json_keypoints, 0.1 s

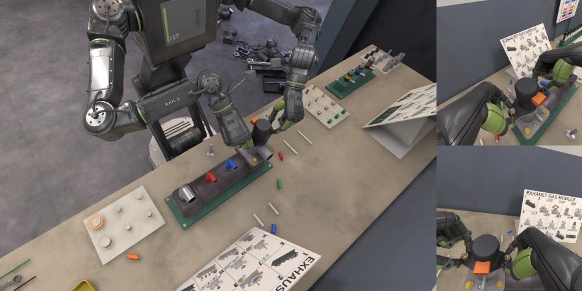R 523 -42 212, 13 42 -90, 95 -31 -1, 4, tips 16 33 124, 16 60 124, 7 44 64, -9 42 57, -22 42 51. L 523 60 210, -14 -40 -90, -95 32 1, 7, tips 14 -31 124, 16 -62 124, 7 -44 65, -10 -42 58, -21 -41 53. Base. Camera 769 -378 821, -40 35 -85, 58 81 6
{"right": {"points": [508.0, -91.8, 320.0, 511.9, -37.8, 212.3, 534.9, -45.3, 212.1], "thumb": [15.5, 32.9, 123.6], "index": [16.1, 60.4, 123.8], "middle": [6.6, 43.6, 63.7], "ring": [-9.3, 42.2, 56.5], "little": [-21.6, 41.5, 51.3]}, "left": {"points": [540.2, 108.4, 319.0, 510.4, 64.3, 210.6, 536.0, 55.8, 210.3], "thumb": [14.5, -31.3, 123.6], "index": [15.8, -62.2, 124.4], "middle": [6.6, -44.1, 65.1], "ring": [-9.6, -41.8, 58.1], "little": [-21.3, -40.6, 52.7]}, "base": [0.0, 0.0, 0.000]}

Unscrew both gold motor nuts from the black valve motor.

{"right": {"points": [498.2, -86.6, 319.8, 511.2, -33.7, 212.0, 535.0, -47.3, 211.8], "thumb": [15.0, 30.0, 124.5], "index": [15.1, 61.4, 125.8], "middle": [6.6, 43.6, 74.7], "ring": [-10.3, 40.2, 66.5], "little": [-20.6, 39.5, 59.3]}, "left": {"points": [550.6, 105.6, 318.2, 513.2, 66.7, 210.2, 535.8, 54.0, 210.1], "thumb": [14.5, -34.3, 124.6], "index": [14.7, -66.3, 125.5], "middle": [6.6, -43.9, 73.8], "ring": [-9.6, -39.8, 66.0], "little": [-21.3, -38.6, 59.6]}}
